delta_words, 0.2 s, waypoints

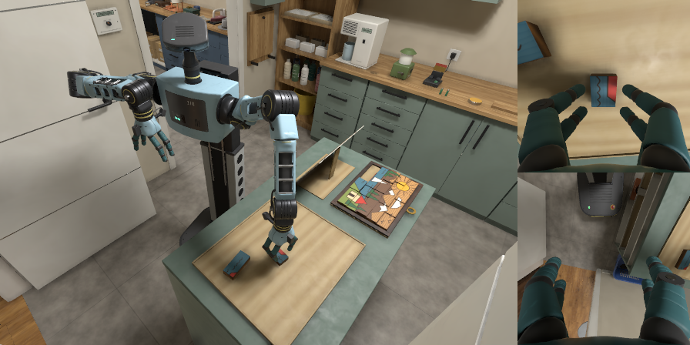R -363 617 814, 0 100 0, 89 0 -46, 112, tips 19 -66 131, 19 66 131, -19 66 131, -19 -66 131. L 90 869 575, 0 100 0, 77 0 64, 49, tips 19 33 131, 19 -33 131, -19 -33 131, -19 33 131. Base. Camera 1787, 1 66 75, 100 -2 0

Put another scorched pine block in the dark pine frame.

R right 0 L down 23 open 5t500502500i500497500m500498500r500503500 B500500500
